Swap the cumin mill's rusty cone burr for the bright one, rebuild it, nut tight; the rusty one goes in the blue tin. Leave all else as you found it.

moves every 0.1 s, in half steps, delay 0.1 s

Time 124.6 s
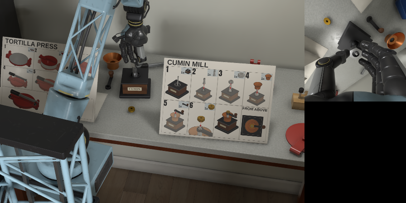C539 R481770645497600506452493587033t500472676i530523677m500528679r470523677e467631550

R500546500t500508498i500498500m500493498r500498500
R500542500t500512496i500496499m500491497r500496499e518518520
R499534498t500513496i500495499m500490497r500495499
R502524499t500510497i500498499r500498499
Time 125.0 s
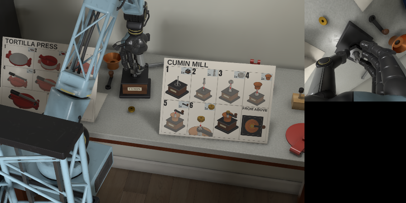C539 R481780645496600505452494587031t500475676i530521677m500529679r470521677e470635554

R500514500t500506499m500490498
R498508501t500503499i500502501m500491498r500502501
R500506500t500502499i500503501m500492498r500503501
R499506498t500501499i500503501r500503501
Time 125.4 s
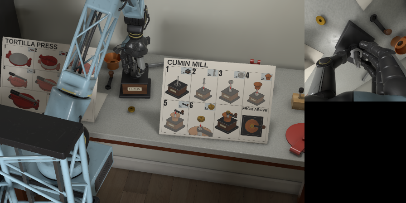C539 R481783645497600506452493587032t500475676i530520677m500530679r470520677e471636556

R500506500t500501500
R500504500m500493499
Rt500505499m500492498
Rt500508498i500499500m500491498r500499500
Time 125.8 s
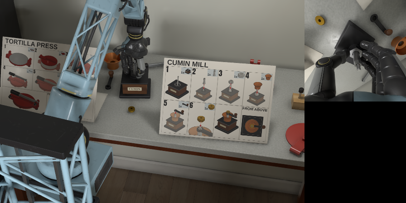C539 R481784645497600506452493587032t500473676i530522677m500529679r470522677e472637557

Rt500507498
Rt500506498m500492498
Rt500504499i500501500m500493498r500501500
Rt500503499
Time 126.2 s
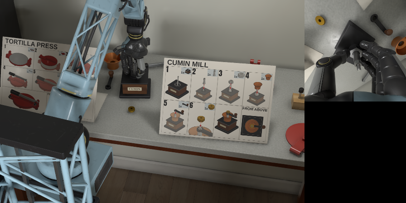C539 R481784645497600506452493587032t500474676i530521677m500529679r470521677e472637557

Rt500502500m500495499
Rt500501500i500499500m500498500r500499500
R500500500500498500500t500500499i500499500m500501500r500499500
Rt500499500i500500499r500500499
R500496500i500501500r500501500
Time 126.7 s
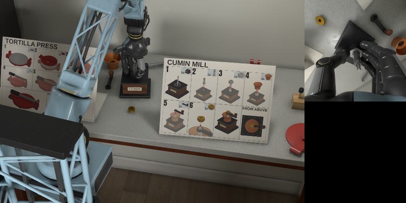C539 R481784645497600506451494587033t500473676i530522677m500530679r470522677e472637557

R500474500t500498500i500502500m500501499r500502500
R500448500t500496500i500504501m500503500r500504501
R500420500t500493500i500509501m500506500r500509501
R499404502t500491500i500512501m500508500r500512501
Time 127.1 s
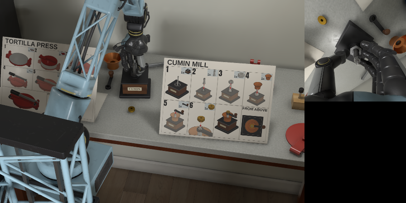C539 R481778645497600506451493587037t500471676i530523677m500531679r470523677e470634554

R490404515498498501500t500489500i500513500m500509499r500513500
R479420535t500488500i500513500m500510499r500513500
R462454565498496501500t500488500i500513500m500511499r500513500
R449486583500494500500t500488500i500512500m500511500r500512500
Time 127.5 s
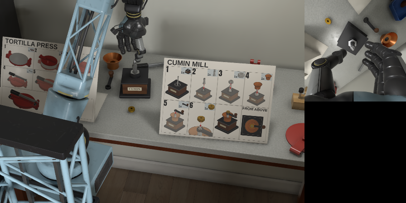C539 R479759648497600506450494587057t500461676i530537678m500541678r470537678e465629548

R443512593500492500500t500487500i500512500m500511500r500512500
R443524591500492500500t500487500i500512500m500511500r500512500
R447542586500494500500t500487500i500512500m500512500r500512500
R452556580502492499500t500487500i500512500m500512500r500512500
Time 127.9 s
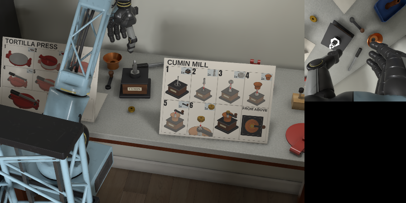C539 R468759667496600504446494584084t500447676i530551678m500554678r470551678e464637561

R456568573502492499500t500487500i500512500m500512500r500512500
R459574568502494499500t500487500i500512500m500512500r500512500
R462580563502494499500t500489500i500510500m500510500r500510500
R466580555m500505500
